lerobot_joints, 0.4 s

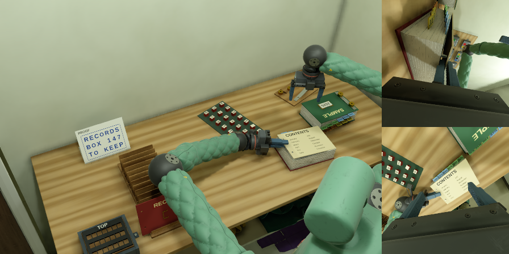R joints 113 88 -91 118 -79 108 80, 550 -571 258, 0 0 -100, -75 -66 0, 102. L joints 95 -7 -117 83 29 51 -32, 530 -458 79, -69 -72 -5, -2 -5 100, 7. Torso joints 539. Base. Camera -101 680 1388, 52 -49 -70, -68 -73 -1
{"right_j1.pos": 112.7, "right_j2.pos": 88.2, "right_j3.pos": -91.1, "right_j4.pos": 118.3, "right_j5.pos": -79.2, "right_j6.pos": 108.2, "right_j7.pos": 80.1, "right_grip.pos": 93, "left_j1.pos": 95.1, "left_j2.pos": -7.2, "left_j3.pos": -117.5, "left_j4.pos": 82.7, "left_j5.pos": 28.9, "left_j6.pos": 51.3, "left_j7.pos": -31.9, "left_grip.pos": 6, "t1.pos": 539.0, "forward.pos": 0.0, "left.pos": 0.0, "turn_left.pos": 0.0}

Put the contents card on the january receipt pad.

{"right_j1.pos": 112.7, "right_j2.pos": 88.2, "right_j3.pos": -91.1, "right_j4.pos": 118.3, "right_j5.pos": -79.2, "right_j6.pos": 108.2, "right_j7.pos": 80.1, "right_grip.pos": 93, "left_j1.pos": 94.4, "left_j2.pos": -4.6, "left_j3.pos": -117.1, "left_j4.pos": 84.1, "left_j5.pos": 28.2, "left_j6.pos": 52.4, "left_j7.pos": -32.8, "left_grip.pos": 8, "t1.pos": 539.1, "forward.pos": 0.1, "left.pos": 0.1, "turn_left.pos": 0.0}
